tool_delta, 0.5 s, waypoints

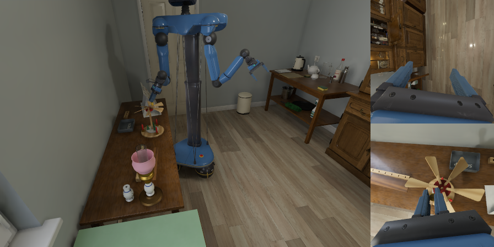R -309 584 1411, -48 84 -24, -45 -1 89, 16. L 602 439 1486, 64 74 -21, -74 67 8, 94. Base. Camera 1668, -2 50 86, 100 5 0

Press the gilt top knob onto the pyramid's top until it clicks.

R502506504500500500484 L500500500 B500500500
